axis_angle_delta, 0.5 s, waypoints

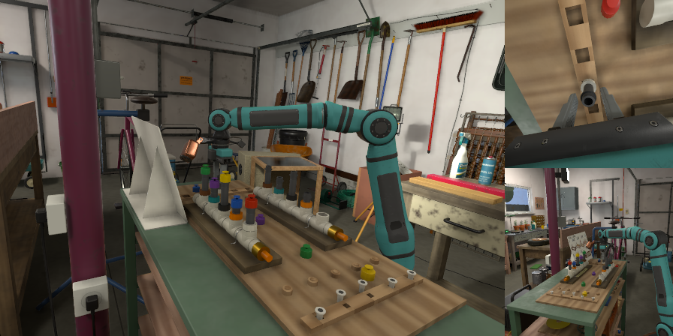R 602 -457 78, 0 0 -100, 0 100 0, 42. Camera 1126 525 376, -55 -80 -22, -83 55 6

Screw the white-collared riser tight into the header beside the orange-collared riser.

position: 0.0 0.0 1.3; gripper: 0.1
